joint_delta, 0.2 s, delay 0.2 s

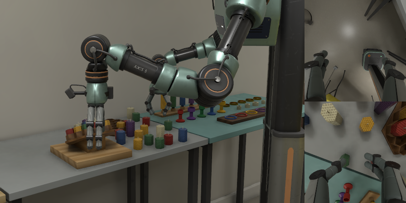R joints -18 51 93 49 -74 23, 339 -497 90, 0 -1 -100, 94 -35 1, 44, tips 0 -31 145, 12 30 146, -12 30 147. L joints 20 31 93 32 -113 92, 496 410 249, 0 0 -100, 0 -100 0, 126, tips 0 75 145, 12 -74 147, -12 -74 147. Torso joints 882. Base. Camera 331 1598 608, 2 -98 -22, -100 -2 1

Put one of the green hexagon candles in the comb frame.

R392557513550602524501t500500500i500499500m500500500 L501499498498500499500
